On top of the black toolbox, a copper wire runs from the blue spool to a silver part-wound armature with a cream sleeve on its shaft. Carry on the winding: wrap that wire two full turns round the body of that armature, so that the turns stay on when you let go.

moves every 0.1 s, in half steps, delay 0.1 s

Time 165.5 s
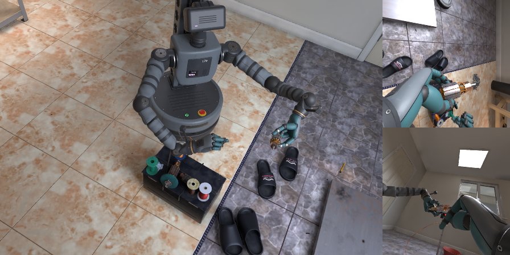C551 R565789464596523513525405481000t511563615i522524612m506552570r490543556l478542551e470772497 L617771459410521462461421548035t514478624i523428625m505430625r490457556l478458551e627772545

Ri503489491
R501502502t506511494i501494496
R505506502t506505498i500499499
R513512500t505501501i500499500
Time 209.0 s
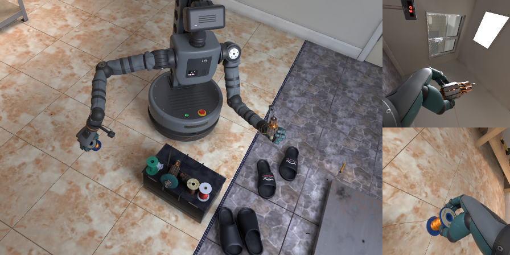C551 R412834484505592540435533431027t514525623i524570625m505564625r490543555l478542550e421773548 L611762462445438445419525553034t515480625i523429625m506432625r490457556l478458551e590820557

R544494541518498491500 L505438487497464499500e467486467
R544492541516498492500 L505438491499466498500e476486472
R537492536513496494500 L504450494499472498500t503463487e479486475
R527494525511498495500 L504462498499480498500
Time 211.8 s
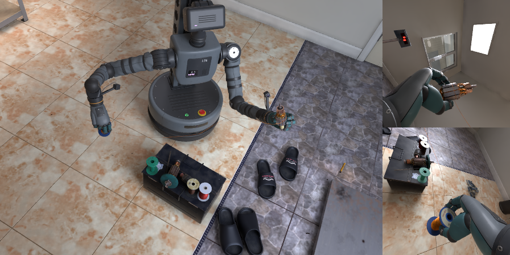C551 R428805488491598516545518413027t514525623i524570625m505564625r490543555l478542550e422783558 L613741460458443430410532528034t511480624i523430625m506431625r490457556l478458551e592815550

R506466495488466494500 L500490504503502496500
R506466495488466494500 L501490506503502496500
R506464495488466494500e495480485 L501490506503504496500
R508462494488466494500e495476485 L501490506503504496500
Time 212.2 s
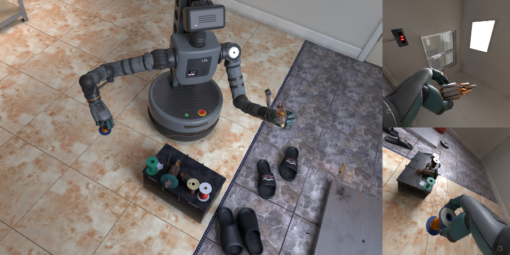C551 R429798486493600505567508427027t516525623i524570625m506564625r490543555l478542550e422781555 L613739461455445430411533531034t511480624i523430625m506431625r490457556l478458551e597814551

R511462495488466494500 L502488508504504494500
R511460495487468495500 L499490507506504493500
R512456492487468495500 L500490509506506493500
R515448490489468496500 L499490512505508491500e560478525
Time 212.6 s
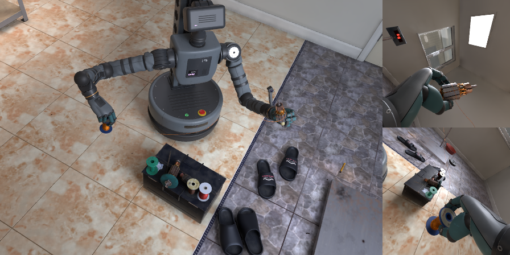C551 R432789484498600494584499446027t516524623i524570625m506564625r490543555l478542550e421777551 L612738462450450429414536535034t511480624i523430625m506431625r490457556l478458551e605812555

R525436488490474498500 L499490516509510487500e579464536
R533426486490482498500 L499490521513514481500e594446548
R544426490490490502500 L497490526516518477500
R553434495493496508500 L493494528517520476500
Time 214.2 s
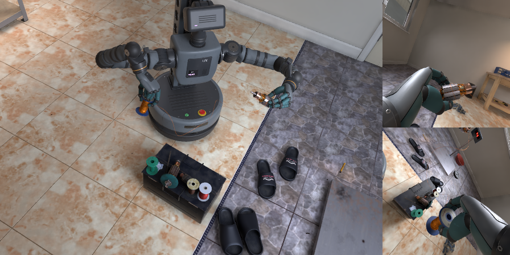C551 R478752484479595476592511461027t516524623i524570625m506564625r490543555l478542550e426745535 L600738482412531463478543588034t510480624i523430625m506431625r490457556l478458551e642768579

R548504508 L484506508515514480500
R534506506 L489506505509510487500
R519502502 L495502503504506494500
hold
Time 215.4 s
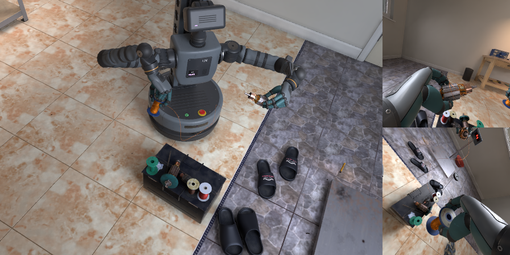C551 R488753485480595476592510461027t516524623i524570625m506564625r490543555l478542550e429741532 L597740483415546476493535593034t510480624i523430625m506431625r490457556l478458551e641764572

hold
hold
hold
hold
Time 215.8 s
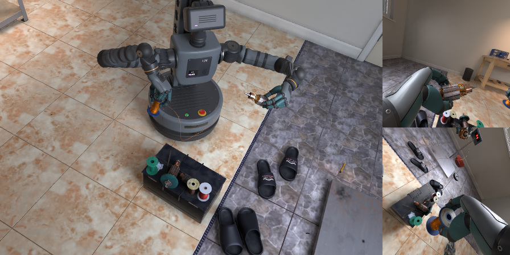C551 R488753485480595476592510461027t516524623i524570625m506564625r490543555l478542550e429741532 L597740483415546476493535593034t510480624i523430625m506431625r490457556l478458551e641764572

R496500497503506496500 L498500501501500502500
R493502490506514493500 L496502500504502503500
R489506481507522492500 L494504501505502506500
R488506475509528491500 L492506502506502508500
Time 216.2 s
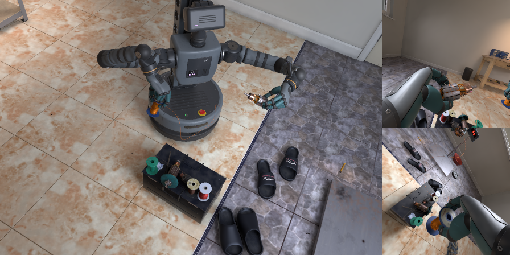C551 R487754483482596481589508455027t516524623i524570625m506564625r490543555l478542550e429741532 L597741483414545478493533594034t510480624i523430625m506431625r490457556l478458551e641764572

R485508474510532489500 L492508502508504507500
R485508474510532489500 L491510500508504507500
R485510474508532489500 L489512501509506509500
R485510474506532490500 L487512502511506510500
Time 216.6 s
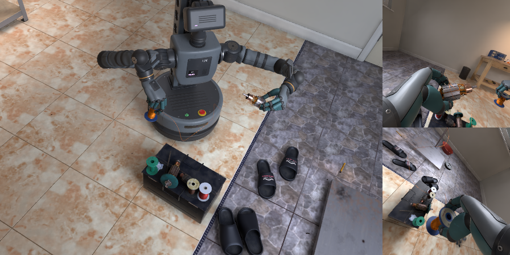C551 R484756477486599492576506436027t516524623i524570625m506564625r490543555l478542550e429742531 L595744483411541483494528596034t510480624i523430625m506431625r490457556l478458551e641765572

R483510473506532490500 L487514502511506510500
R482512471506532490500 L486516504514508511500
R482514471506532490500 L486518504516508515500
R482514471506532493500 L484518503516508515500
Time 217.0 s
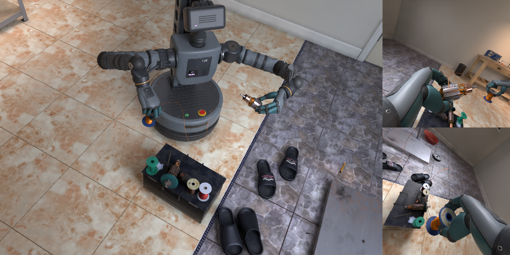C551 R481759471493600501559505419027t516524623i524570625m506564625r490543555l478542550e429742531 L592747483407535491497518598034t510480624i523430625m506431625r490457556l478458551e640767570

R482514471506534493500 L481522507518510516500
R479516470504534494500 L482524509522512518500
R480516472502530495500 L482524509525514519500
R481516474500528496500 L482522509524514522500
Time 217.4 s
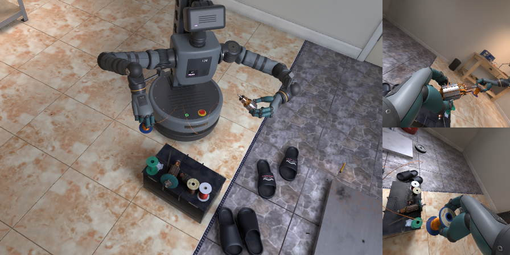C551 R477763464500600506537506407027t516524623i524570625m506564625r490543555l478542550e429743530 L587752485403522503504502600034t510480624i523430625m506431625r490457556l478458551e639770569

R482516475498526496500e501510493 L485520510524514522500
R482516480497522499500 L487518510523512520500
R481516483497520499500 L488516508524512522500
R481514483497518499500 L493514508524512522500
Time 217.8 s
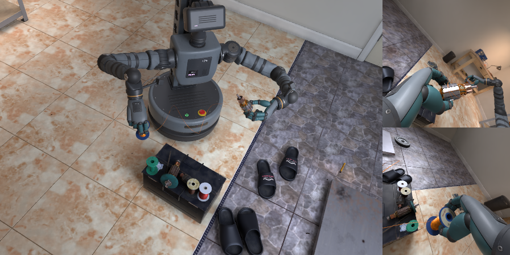C551 R473767459503600505519504402027t516524623i524570625m506564625r490543555l478542550e429744529 L584756487401504516515486598034t510480624i523430625m506431625r490457556l478458551e638774567

R482516484498516501500 L498514505522512523500e488530488
R480516485498514501500 L500512504523510525500e485536487
R479518488496514502500 L502508504523510525500e484536490
R477518489496514502500 L505504502521508525500e484534490
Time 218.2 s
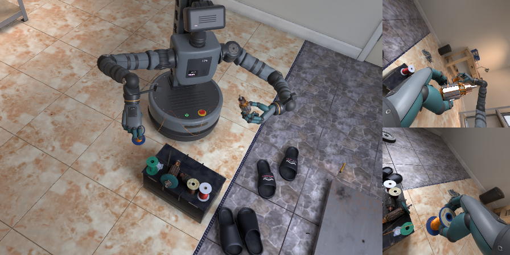C551 R468771455503600503507503400027t516524623i524570625m506564625r490543555l478542550e429746529 L584759488404482523527473593034t511480624i523430625m506431625r490457556l478458551e636780565

R478518491498512501500 L509504500521508525500
R476518491498510501500 L513502498521508525500e481532489
R475520494498510501500 L514498496520506528500e479536488
R475522494498510501500 L517500494520506528500e480532490
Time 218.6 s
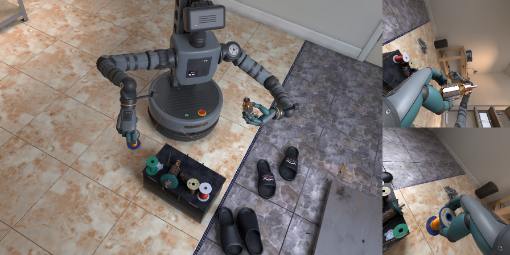C551 R463775453503600501498501400027t516524623i524570625m506564625r490543555l478542550e428748530 L586759488411460524538465586034t511480624i523430625m506431625r490457556l478458551e633787563

R471522494499508503500 L525500492520504528500e480528492
R466520494499508503500 L531502490521502525500e481526493
R459518493497510504500 L541506489525500524500e482524495
R452516492496512506500 L555512489526498521500e484522499
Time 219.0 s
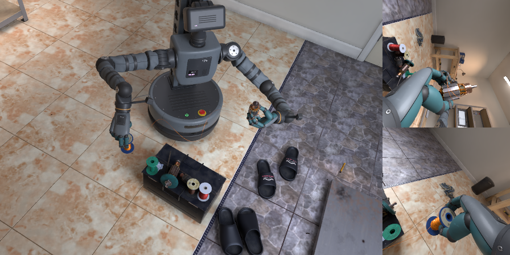C551 R456781451502600500491501400027t516524623i524570625m506564625r490543555l478542550e427751531 L593759485422439517548461579034t511480624i523430625m506431625r490457556l478458551e629793561

R443510492494514507500 L566518491528494518500e491516504
R434508491494514507500 L572520493530492512500e496510506
R425506491495514509500 L576516497529490510500e502502508
R423504492495516509500 L576514502529492510500e505496506
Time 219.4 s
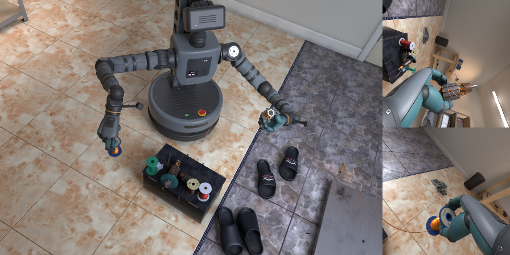C551 R443784448497600497481497402027t516524623i524570625m506564625r490543555l478542550e425754534 L608763483430428498550450571034t511479624i523430625m506431625r490457556l478458551e627797562

R437502497494512507500 L562508504525494506500e505494502
R455500499496508506500 L543502502519494502500
R476498500 L521498501
L507498501
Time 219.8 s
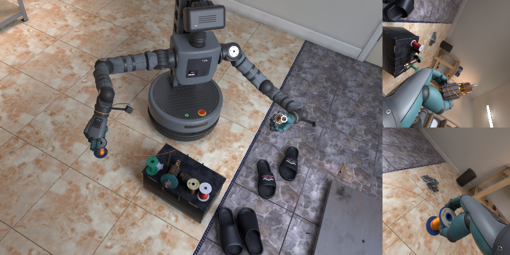C551 R430784447492600495473493404027t516524623i524570625m506564625r490543555l478542550e424757535 L620765482434427482548441564034t512479625i523429625m506431626r490457556l478458551e628796564

hold
hold
hold
hold
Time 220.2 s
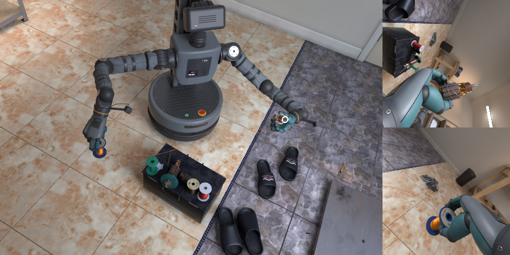C551 R430784447491599495473493404027t516524623i524570625m506564625r490543555l478542550e424757536 L621765482434427482549441564034t512479625i523429625m506431626r490457556l478458551e629795564

R485508505 L484506508
R466520512 L464518513
R447532519 L447532519
R433540523 L433542523
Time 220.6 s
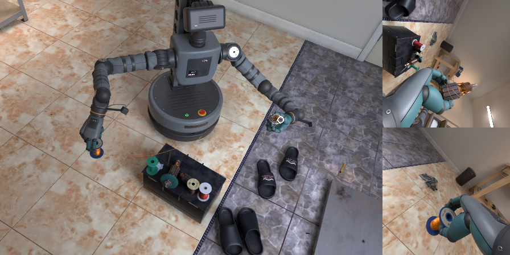C551 R425788448491599495473493404027t516524623i524570625m506564625r490543555l478542550e423759537 L616768484434427483548441564034t512479625i523429625m506431626r490457556l478458551e628798567

R427546524 L425546524
R425546524 L425546524
R426546526 L426546526
R430544524 L430544524
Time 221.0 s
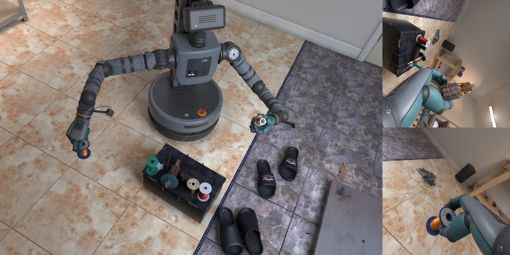C551 R408798453492600495473493404027t516524623i524570625m506564625r490543555l478542550e421767543 L599779489434427482548441564034t512479625i523429625m506431626r490457556l478458551e623808576

R443534520 L443534520
R460524514e499504507 L460524514
R479510508e499494507 L479512508
Re500498500
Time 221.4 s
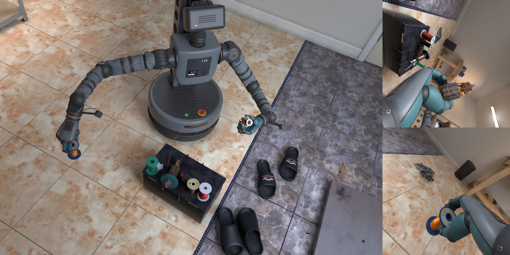C551 R397806457492600495473493404027t516524623i524570625m506564625r490543555l478542550e421770546 L588786492434427482548441564034t512479625i523429625m506431626r490457556l478458551e618814583

hold
R501498502500502500500
R501498502
hold
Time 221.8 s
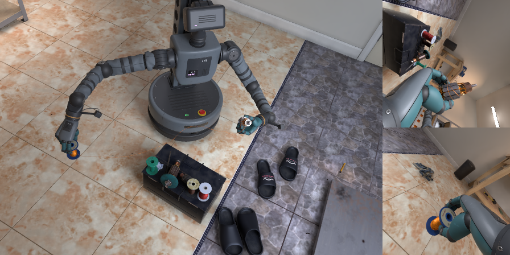C551 R397806457492600495473493404027t516524623i524570625m506564625r490543555l478542550e421770546 L588787492434427483548441564034t512479625i523429625m506431626r490457556l478458551e617814583

hold
hold
L501496502
R500496500 L503496501
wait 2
R501496502
hold
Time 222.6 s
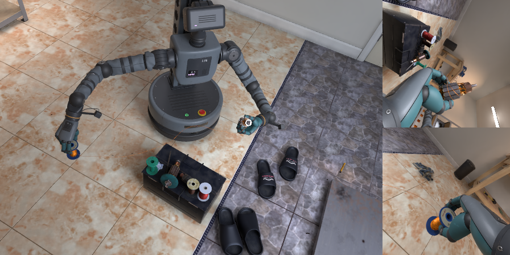C551 R397805457491600495473493404027t516524623i524570625m506564625r490543555l478542550e421770546 L588786492434427483549441564034t512479625i523429625m506431626r490457556l478458551e617814583

R500498500498500501500 L498494501496500500500
R496500497496500500500 L494490501488502499500
R493500494494500501500 L490484502480504496500
R491502491491502500500 L484478503472504493500
